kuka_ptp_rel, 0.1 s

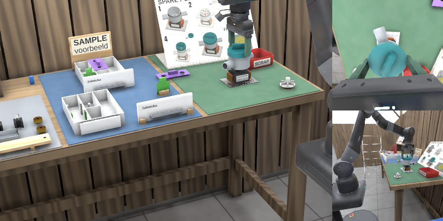R joints -19 35 71 0 74 101, 592 114 130, 0 0 -100, 99 13 0, 90. Torso joints 404. Base. Camera -1159 1039 850, 85 -30 -44, -35 -93 -5

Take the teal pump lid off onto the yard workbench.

PTP_REL {A1 0.00, A2 0.02, A3 -0.04, A4 -0.02, A5 0.04, A6 -12.61}
GRIP(81.0)
